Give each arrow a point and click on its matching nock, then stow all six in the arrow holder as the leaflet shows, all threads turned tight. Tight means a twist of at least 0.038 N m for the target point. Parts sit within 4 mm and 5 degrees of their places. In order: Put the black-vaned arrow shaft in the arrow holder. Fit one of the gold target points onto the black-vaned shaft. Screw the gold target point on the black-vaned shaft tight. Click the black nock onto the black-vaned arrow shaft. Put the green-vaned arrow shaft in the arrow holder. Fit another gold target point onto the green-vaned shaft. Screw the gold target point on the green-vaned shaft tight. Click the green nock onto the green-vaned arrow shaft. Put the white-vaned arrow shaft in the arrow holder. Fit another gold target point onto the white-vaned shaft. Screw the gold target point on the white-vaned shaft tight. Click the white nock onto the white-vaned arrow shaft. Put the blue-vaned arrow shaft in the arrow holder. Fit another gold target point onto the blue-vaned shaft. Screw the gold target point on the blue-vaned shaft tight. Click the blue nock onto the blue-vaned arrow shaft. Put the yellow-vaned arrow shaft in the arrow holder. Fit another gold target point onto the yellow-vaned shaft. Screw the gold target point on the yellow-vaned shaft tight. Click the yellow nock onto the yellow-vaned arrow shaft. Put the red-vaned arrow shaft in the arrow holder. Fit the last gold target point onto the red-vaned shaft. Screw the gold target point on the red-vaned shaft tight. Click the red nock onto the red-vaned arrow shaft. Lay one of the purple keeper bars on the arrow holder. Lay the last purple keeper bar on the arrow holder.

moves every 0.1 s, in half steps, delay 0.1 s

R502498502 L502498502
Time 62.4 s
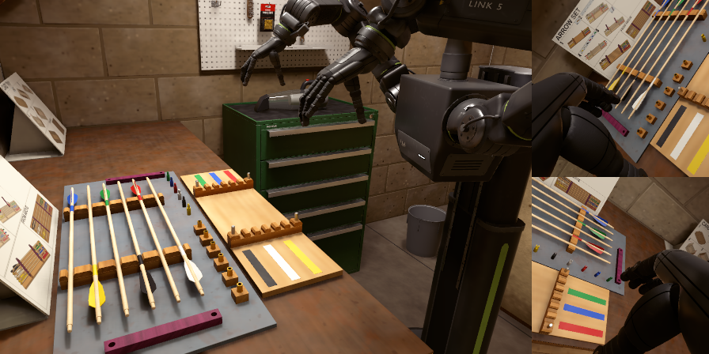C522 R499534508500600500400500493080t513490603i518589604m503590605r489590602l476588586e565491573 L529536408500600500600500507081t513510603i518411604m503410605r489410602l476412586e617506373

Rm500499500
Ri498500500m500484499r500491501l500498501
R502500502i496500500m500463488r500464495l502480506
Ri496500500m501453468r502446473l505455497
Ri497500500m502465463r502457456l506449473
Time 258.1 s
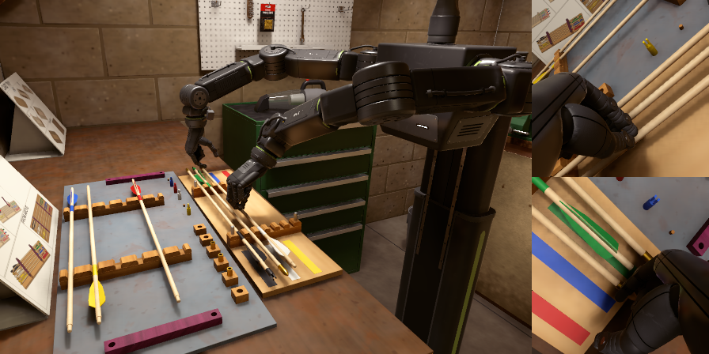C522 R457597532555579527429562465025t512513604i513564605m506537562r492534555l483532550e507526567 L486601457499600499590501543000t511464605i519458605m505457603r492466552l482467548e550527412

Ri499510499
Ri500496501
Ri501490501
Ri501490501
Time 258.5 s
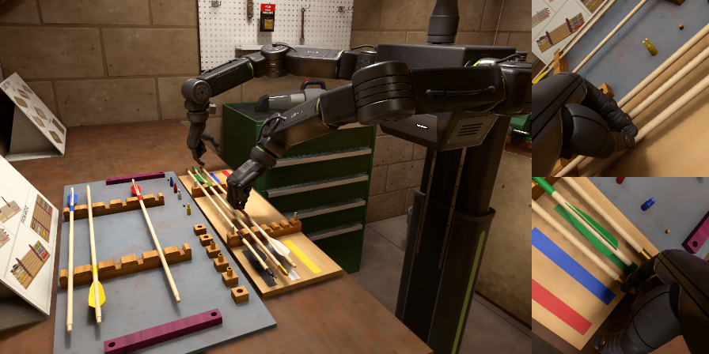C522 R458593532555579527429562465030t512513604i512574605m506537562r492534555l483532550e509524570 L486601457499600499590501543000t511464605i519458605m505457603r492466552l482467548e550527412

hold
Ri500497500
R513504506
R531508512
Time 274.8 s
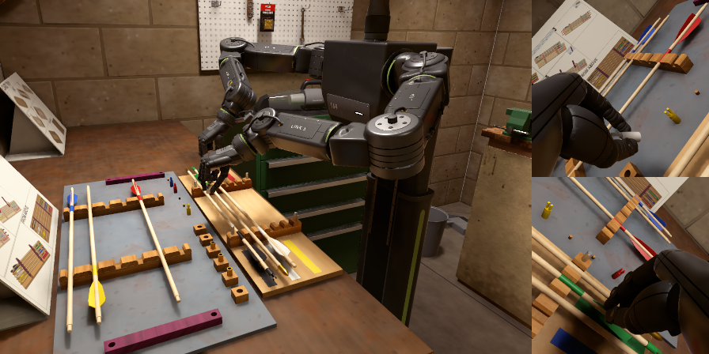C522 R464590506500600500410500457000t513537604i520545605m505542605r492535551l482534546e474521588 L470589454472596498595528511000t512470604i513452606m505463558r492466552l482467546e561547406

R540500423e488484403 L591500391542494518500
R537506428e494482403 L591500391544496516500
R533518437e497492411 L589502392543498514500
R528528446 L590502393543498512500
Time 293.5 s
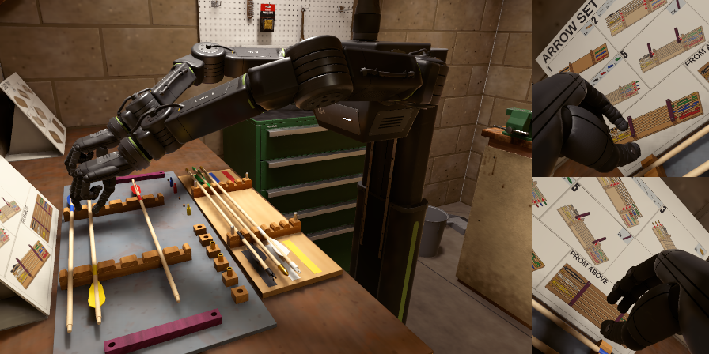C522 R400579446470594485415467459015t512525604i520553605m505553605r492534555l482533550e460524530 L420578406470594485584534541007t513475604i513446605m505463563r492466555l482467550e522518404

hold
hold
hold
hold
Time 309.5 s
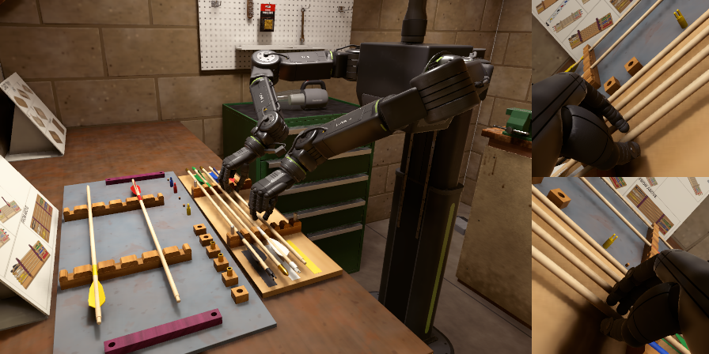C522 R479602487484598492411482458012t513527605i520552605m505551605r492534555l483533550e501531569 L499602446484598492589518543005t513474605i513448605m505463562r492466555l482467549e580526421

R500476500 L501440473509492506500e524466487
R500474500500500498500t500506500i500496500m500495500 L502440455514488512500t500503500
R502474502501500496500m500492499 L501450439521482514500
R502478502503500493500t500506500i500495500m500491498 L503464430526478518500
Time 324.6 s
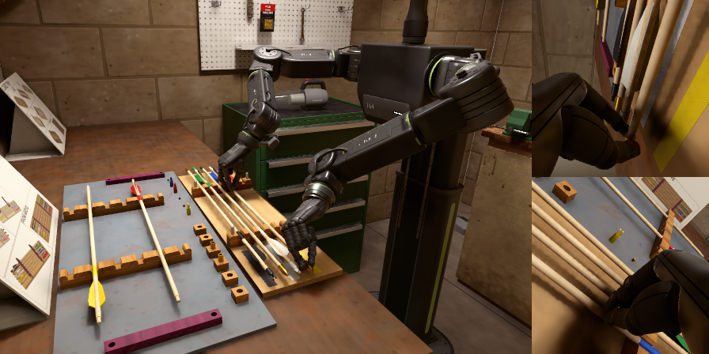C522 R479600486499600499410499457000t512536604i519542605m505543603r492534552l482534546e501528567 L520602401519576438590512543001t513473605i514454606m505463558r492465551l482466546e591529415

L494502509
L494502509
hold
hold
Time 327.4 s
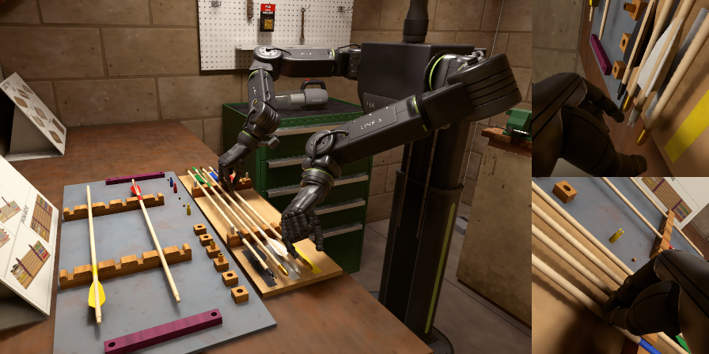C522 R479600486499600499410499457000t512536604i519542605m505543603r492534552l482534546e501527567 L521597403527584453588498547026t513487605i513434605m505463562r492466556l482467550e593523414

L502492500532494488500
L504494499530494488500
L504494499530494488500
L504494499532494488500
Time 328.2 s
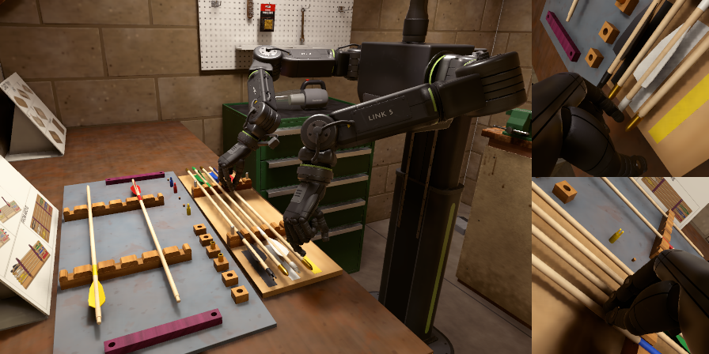C522 R479600486499600499410499457000t512536604i519542605m505543603r492534552l482534546e501527567 L524594404543590490582466547026t513487605i512434605m505464562r492466556l482467550e595522414

L504496499536492485500
L504500499532494488500
L502502500526494489500
L502504500522496490500
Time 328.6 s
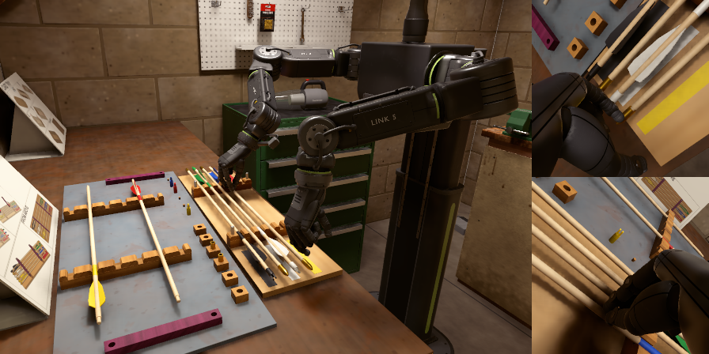C522 R479600486499600499410499457000t512536604i519542605m505543603r492534552l482534546e501527567 L525593404551585511576449541026t513487605i512434605m505464562r492466556l482467550e593524414

Re500516500 L500510500521496490500e478508510
L498514498519496492500e476504513
Le481506508
hold
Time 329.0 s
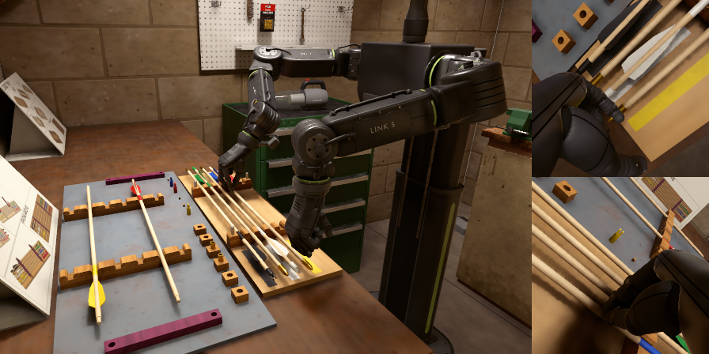C522 R479600486499600499410499457000t512536604i519542605m505543603r492534552l482534546e501527567 L526595404555580524572440536026t513487605i512434605m505464562r492466556l482467550e589526416

L498502500502500500500
hold
hold
hold
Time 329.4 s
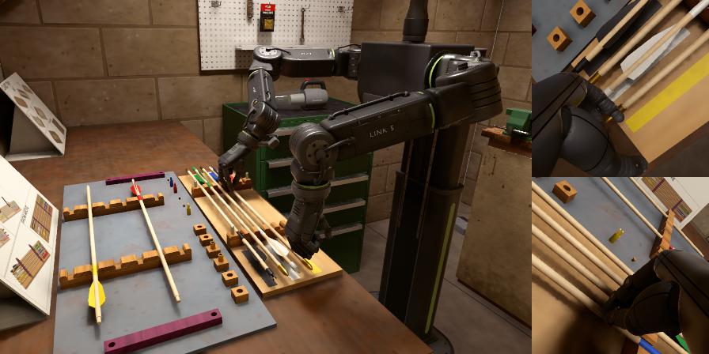C522 R479600486499600499410499457000t512536604i519542605m505543603r492534552l482534546e501527567 L526595404555579526571439534026t513487605i512434605m505464562r492466556l482467550e588527416

L491514498
L487526496500500498500
L492528500
L505524505
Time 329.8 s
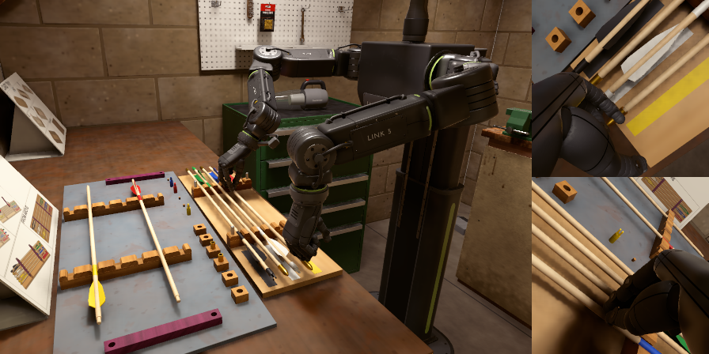C522 R479600486499600499410499457000t512536604i519542605m505543603r492534552l482534546e501527567 L525597403555579526571439534024t513487605i513439605m505464562r492466556l482467550e587528417

L516522509i500493501
L520522510i500490501
L523522512i500487501
L525526512i500486501
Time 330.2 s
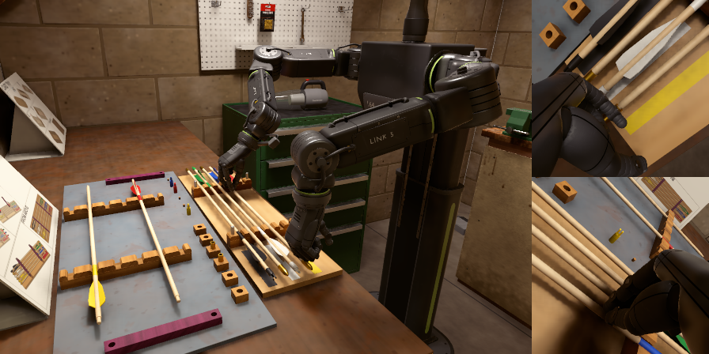C522 R479600486499600499410498457000t512536604i519542605m505543603r492534552l482534546e501527567 L527599405555580526572440535022t513487605i513443604m506464562r492466556l482467550e588529416

R501532504 L522528510i500484501
L520522508i499484501
L523506512i499484500
R501534504e500514498 L525486512i499486499e526480489
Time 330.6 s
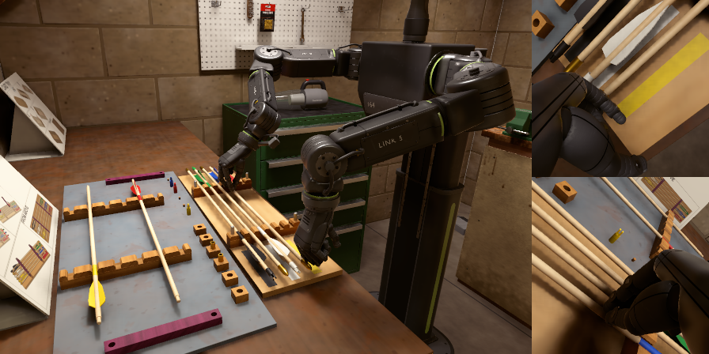C522 R479600486499600499410498457000t512537604i519543606m505543603r492534552l482534546e501527567 L531601407555580526572440535026t513487605i513435606m506464562r492466556l482467550e592529414

L507466505
L487456494i500502500
L463464485i500509500
R501532506 L449482479i500510500
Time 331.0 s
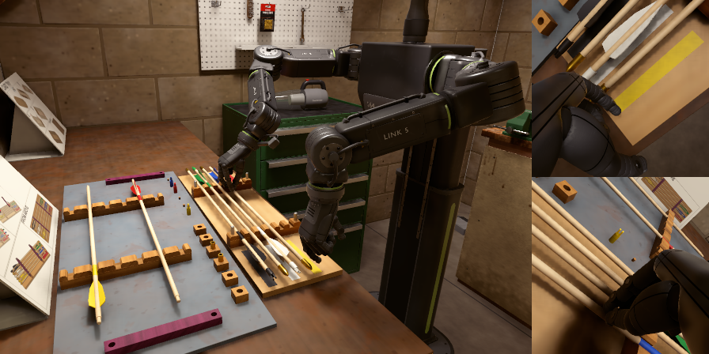C522 R479600486499600499410499457000t512536604i519542605m505543603r492534552l482534546e501527567 L532596407555579526571439534030t513487605i512426605m506464562r492466556l482467550e595526413

L452508481
L463528485
L485532495500500500500
L503526504
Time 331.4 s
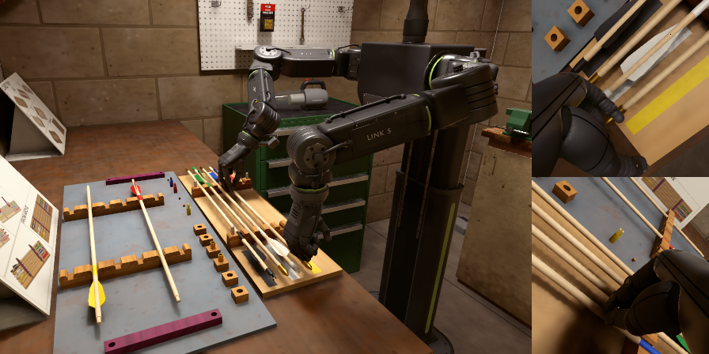C522 R479600486499600499410499457000t512536604i519542605m505542603r492534552l482534546e501527567 L525597404556579527571438534024t513487605i513438605m506464562r492466556l482467550e587528417

L516524509i500494501
L520522510i500491502
L523522512i500488502
L525526512i500487501
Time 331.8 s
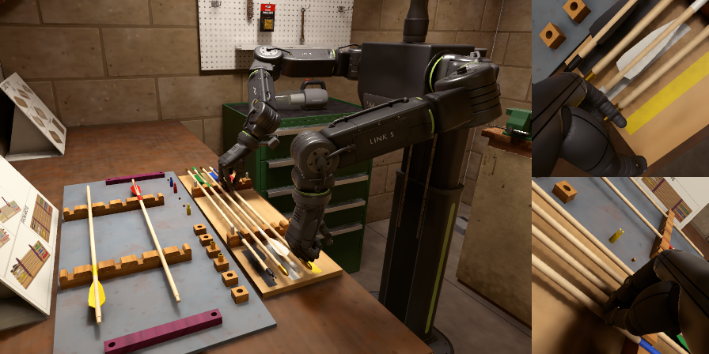C522 R479600486499600499410499457000t512536604i519542605m505543603r492534552l482534546e501527567 L527599405555580526572439535022t513487605i513442605m506464562r492466556l482467550e588529416

L522526510i500486500
L518520509i500486500
L523504512i500486500
Re500518498 L525486514i500487499e528480489
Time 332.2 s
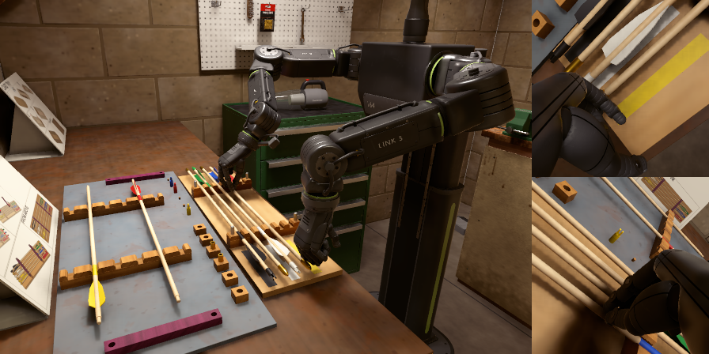C522 R479600486499600499410498457000t512536604i519542605m505543603r492534552l482534546e501527567 L531601407555580526572440535025t513487605i513436606m506464562r492466556l482467550e592529414

L509468506
R501534506 L487456494i500503500
R501532506 L463464485i500508500
L449482479
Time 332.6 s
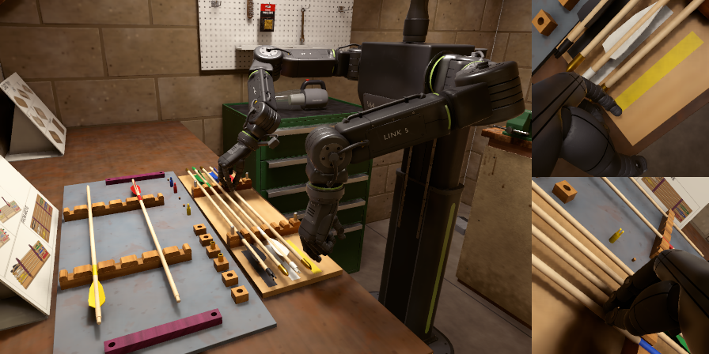C522 R479600486499600499410499457000t512536604i519542605m505542603r492534552l482534546e501527567 L532596407555579526571439534029t513487605i513428605m506464562r492466556l482467550e595526413

L454510480i500505500
L464528484
L485532495
L503526504
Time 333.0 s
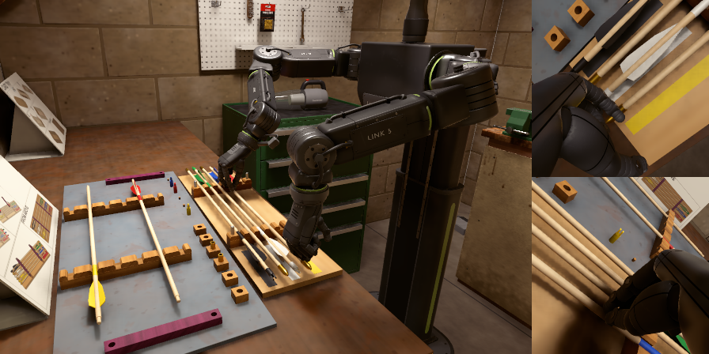C522 R479600486499600499410499457000t512536605i519542605m505542603r492534552l482534546e501527567 L525597404556579527571438534024t513487605i513438605m506464562r492466556l482467550e587528417

L516522509i499494501
L520522510i499491501
L523522512i499489501
L525526512i499487501
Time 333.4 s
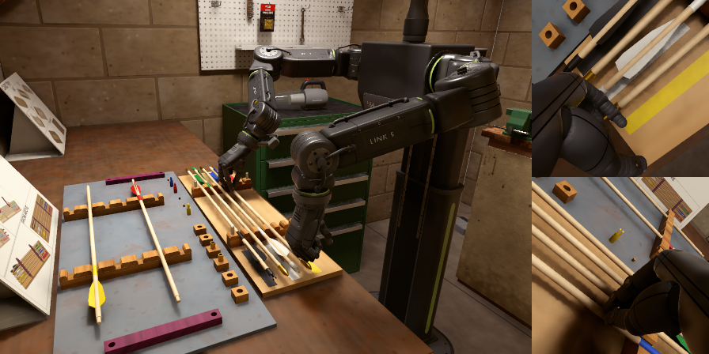C522 R479600486499600499410499457000t512536604i519542605m505543603r492534552l482534546e501527567 L527599405555580526572439535022t513487605i513442605m506464562r492466556l482467550e588529416

L522526510i499486501
L518520509i499486500
L522504510i499487499e522490490
L525484512e526482489
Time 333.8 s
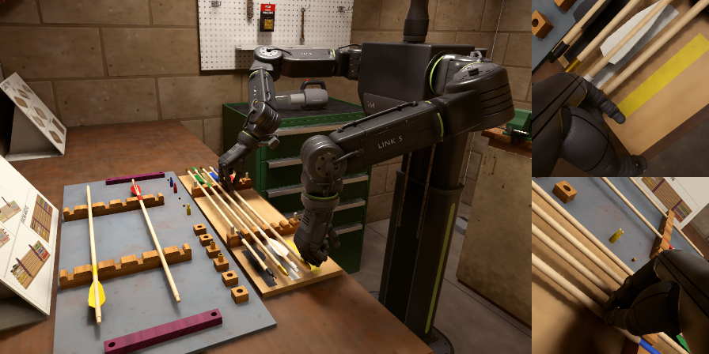C522 R479600486499600499410498457000t512536604i519542605m505543603r492534552l482534546e501527567 L530601407555580526572439534025t513487605i513436606m506464562r492466556l482467550e592529414

L509466504e517476495
L487456494i500503500e493480503
L463464485i501507500
L452480481i501508500
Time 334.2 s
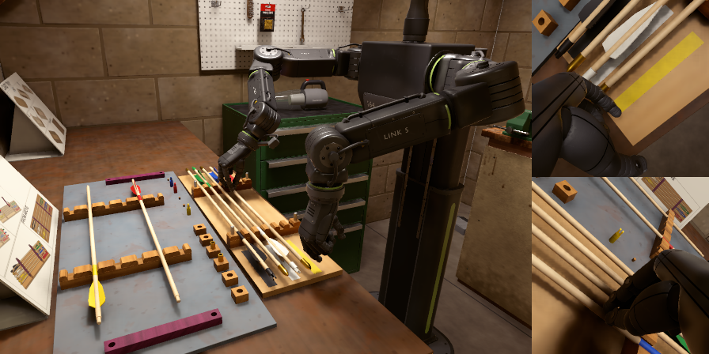C522 R479600486499600499410499457000t512536605i519542605m505542603r492534552l482534546e501527567 L532596407555579527571439534029t513487605i512428605m506464562r492466556l482467550e595526413

L461494485
L478500492
hold
hold
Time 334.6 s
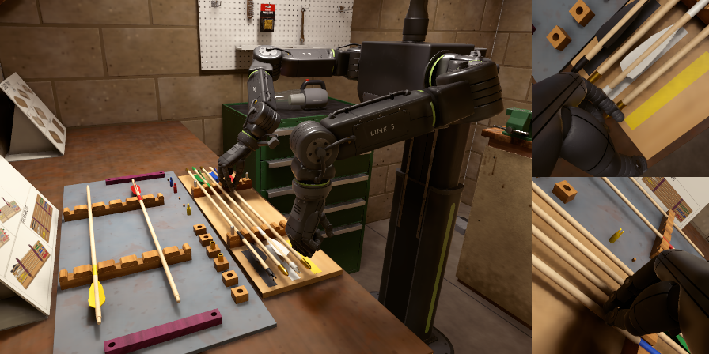C522 R479600486499600499410499457000t512536605i519542605m505542603r492534552l482534546e501527567 L526594404556578527571438534026t513487605i513434605m506464562r492466556l482467550e588526416

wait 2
L489516498
L485530495
R501534504 L491532498
L505524505
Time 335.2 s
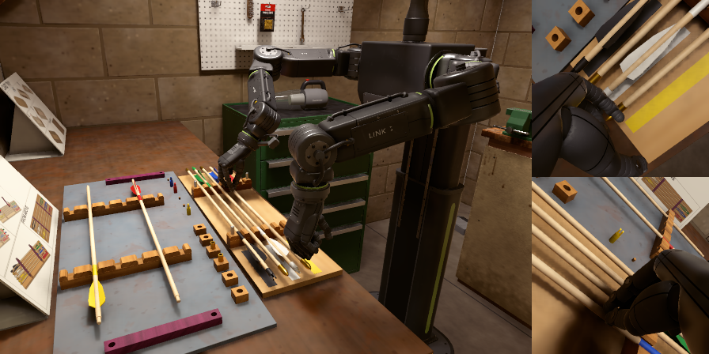C522 R479600486499600499410499457000t512536605i519542605m505542603r492534552l482534546e501527567 L526596404556579527571438534026t513487605i513434605m506464562r492466556l482467550e587528417

R501532506 L518520511i499495501
L523518512i499492501
L527522511i500491501
L529528513i500492501
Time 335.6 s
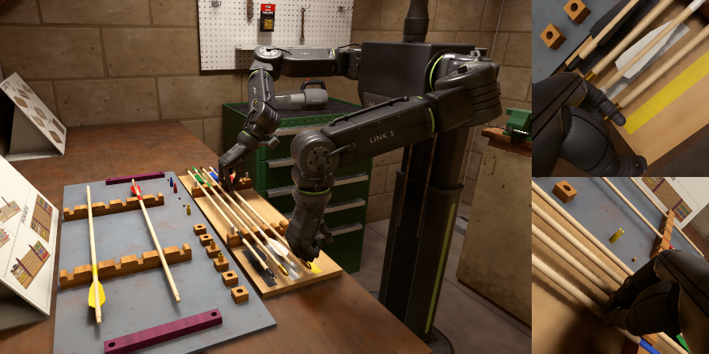C522 R479600486499600499410499457000t512536605i519542605m505542603r492534552l482534546e501527567 L526598405555579526572439535023t513487605i513439605m506464562r492466556l482467550e589528416

L524532510i500493501
R501534504 L513532506i500493501
R498534502 L502522502i500492500
L498522500
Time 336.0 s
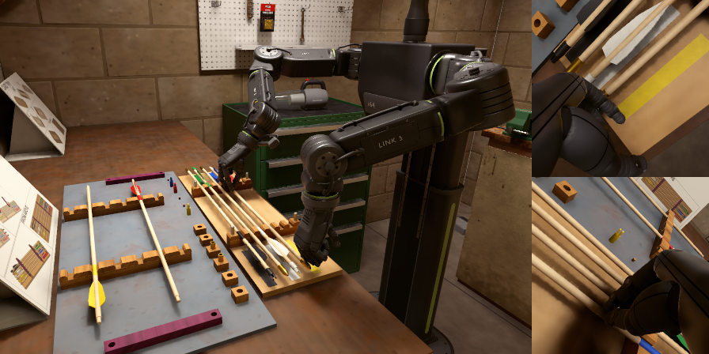C522 R479600486499600499410498457000t512536604i519542605m505542603r492534552l482534546e501527567 L530601406555580526572440535025t513487605i512436606m506464562r492466556l482467550e592529414

R498536502 L500524500i500492499
L500526500i501491499
R496536503 L502528500
L502530502i501488499
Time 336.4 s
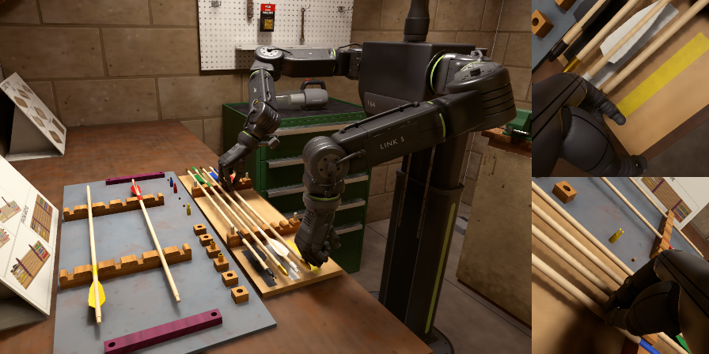C522 R479600486498600499410498457000t512536604i519542605m505543603r492534552l482534546e501528566 L531602407553581526573441535024t513487605i512438606m506464562r492466556l482467550e593529414

R496536501
Li501487499
Li501487499
Li501486499
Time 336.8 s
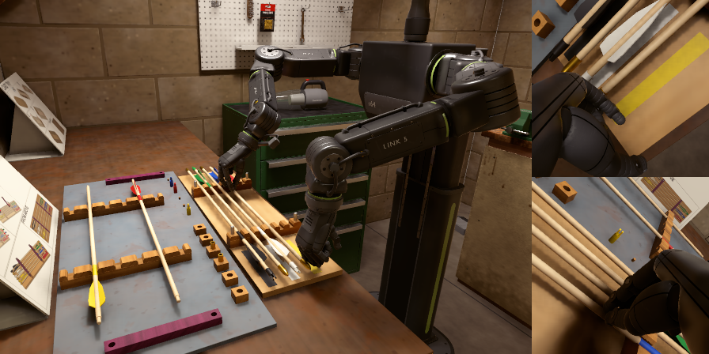C522 R479600486498600499410498457000t512536604i519542605m505543603r492534552l482534546e501528566 L531602407552582525574443536024t513487605i512437605m506464562r492466556l482467550e594529414

hold
Li501486499
R498536502 L502524500i502486499
R501534504e498514502 L507516503i502485499e491498504
R501532504e500508500 L513504506i502485498
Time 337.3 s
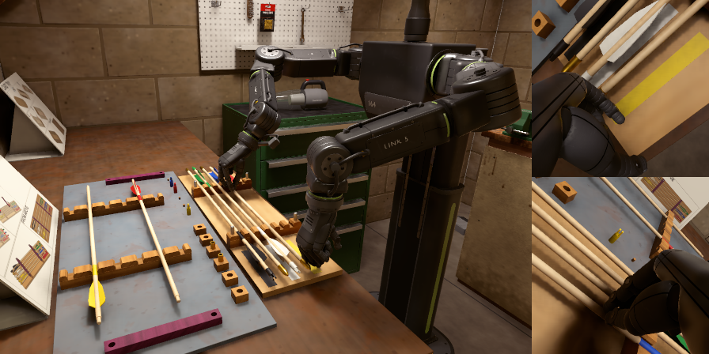C522 R479600487498600499410498457000t512536604i519542605m505543603r492534552l482534546e501528566 L531602407551582525574443536025t513487605i512436605m506464562r492466556l482467550e594529414

Re500510500 L518488509
R501520504 L516472509i502492499
R501500506 L509460506i501498500
R501478506 L505452505i499508501
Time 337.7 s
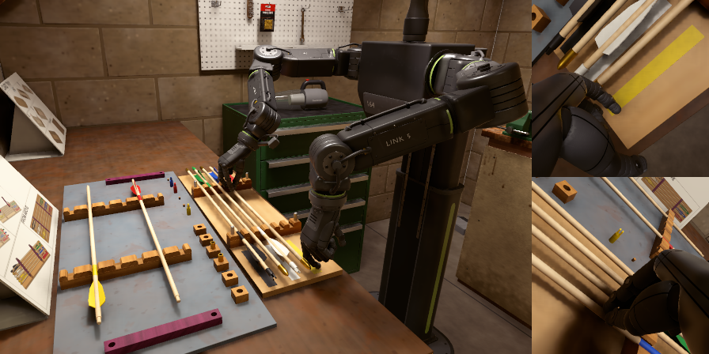C522 R479600486499600500410499457000t512536605i519542605m505542603r492534552l482534546e501527567 L534600408554580526572440535032t513487605i514422604m506464562r492466556l482467550e596526413

R501458506 L503450504i498511502
R503452506 L505458505i499510501
R507464505t501509497i499496498m500496498r500500499 L505472505
R505484503t501511496i499495498
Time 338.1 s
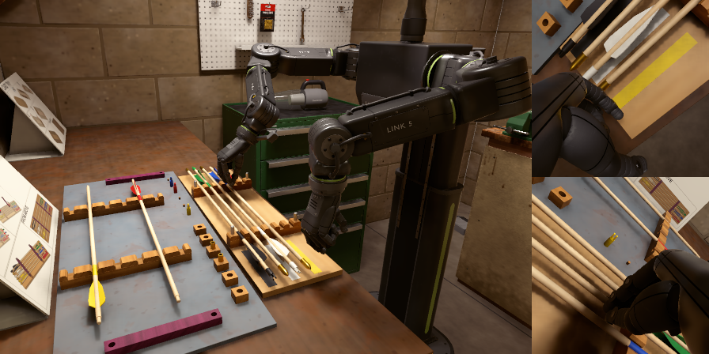C522 R478597487500600500410500457000t512537604i519543606m505543605r492534552l482534546e501524569 L534594408556579527571438534028t513487605i513431605m506464562r492466556l482467550e599523412

Rt501512496m500495498r500501499
Rt501512495i499494497r500501499l500500499
Ri499494498
Rt501507497i499496498m499497498r500500498l500500498
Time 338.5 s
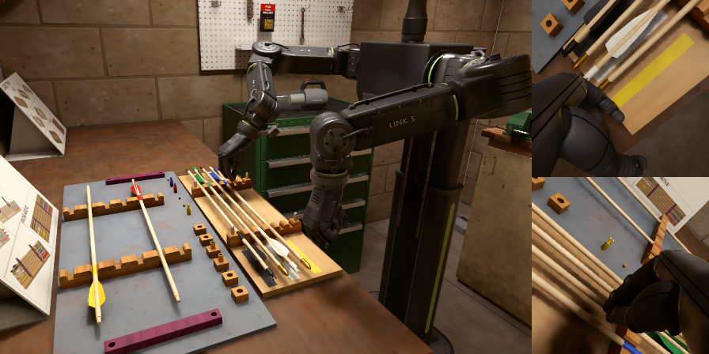C522 R479594487500600500410500457000t513538604i520543605m506542605r492535551l482534546e501523569 L534591408556579527571438534026t513487605i513434605m506464562r492466556l482467550e599522412

Rt500503499i499498499m499499499l500500499
Rt500502499r499500500l500500501 L505498503
R501500504t500503499r500500501 L507498503
hold
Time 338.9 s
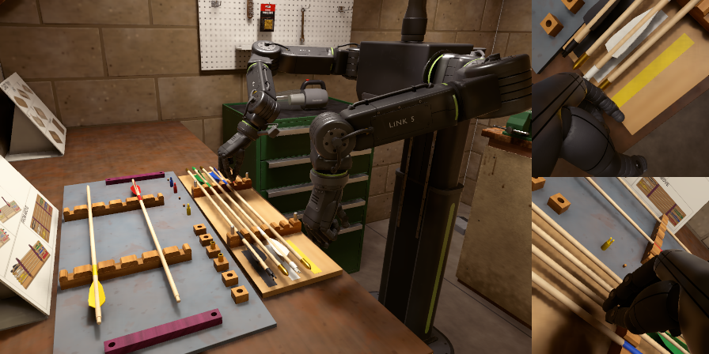C522 R479594487500600500410500457000t513537604i520543605m505543605r492535549l482534545e501523569 L534591408556579527571438534026t513487605i513434605m506464562r492466556l482467550e599522412

Rr500500501
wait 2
Ri500499500
Rt500498500i501506502m500498499 L501500504
Rt499481503i500520504m499490485r500500501
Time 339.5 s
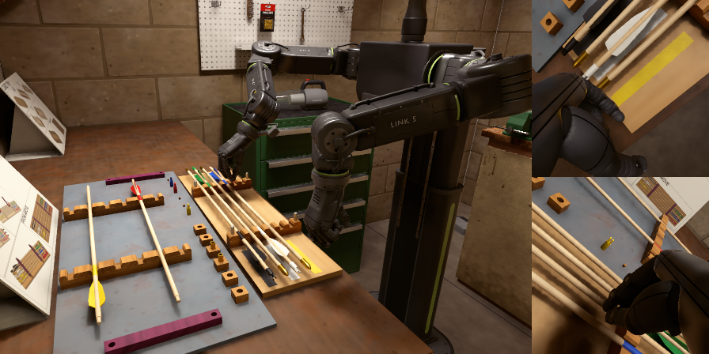C522 R479594487500600500410500457000t513537604i520544606m505543605r492535551l482534546e501523569 L535591408556579527571438534026t513487605i513434605m506464562r492466556l482467550e600522412

Rt499468502i497534501m499490470r500500502l500500501
Rt498462499i493536497m500496464r500500503l501499502
Rt501470497i495524496m501503474l501499503
Rt501480497i495516496
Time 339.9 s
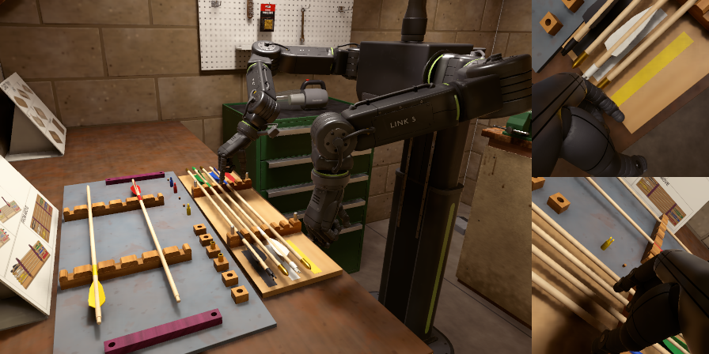C522 R479594487500600500410500457039t512504606i517577607m504533570r492535553l482533547e501523569 L535591408556579527571438534026t513487605i513434605m506464562r492466556l482467550e599522412

Ri497509497r500500502
Rl500500501
Rm500501499l500500501
Rr500499501 Li500499501
